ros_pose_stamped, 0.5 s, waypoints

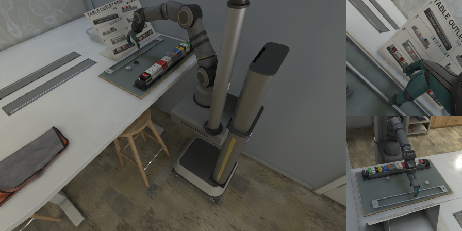R 625 -45 1078, 0 0 -100, 100 -3 0, 69, tips 12 -2 105, 18 80 106, 4 80 105. Base. Camera -219 618 1607, 42 -48 -77, -80 -59 -6
pose: {position: {x: 0.6253, y: -0.0455, z: 1.0776}, orientation: {x: -0.717, y: -0.697, z: 0.001, w: 0.000}}
gripper: {position: 0.0691}
thumb: {thumb_x: 0.0124, thumb_y: -0.0019, thumb_z: 0.1046}
index: {index_x: 0.0177, index_y: 0.0796, index_z: 0.1056}
middle: {middle_x: 0.0035, middle_y: 0.0798, middle_z: 0.1053}
base: {forward: 0.0000, left: 0.0000, turn_left: 0.000}

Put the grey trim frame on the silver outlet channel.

pose: {position: {x: 0.6243, y: -0.0458, z: 1.0239}, orientation: {x: -0.716, y: -0.698, z: 0.001, w: 0.000}}
gripper: {position: 0.0688}
thumb: {thumb_x: 0.0124, thumb_y: -0.0018, thumb_z: 0.1047}
index: {index_x: 0.0177, index_y: 0.0798, index_z: 0.1055}
middle: {middle_x: 0.0036, middle_y: 0.0797, middle_z: 0.1053}
base: {forward: 0.0002, left: -0.0002, turn_left: 0.000}
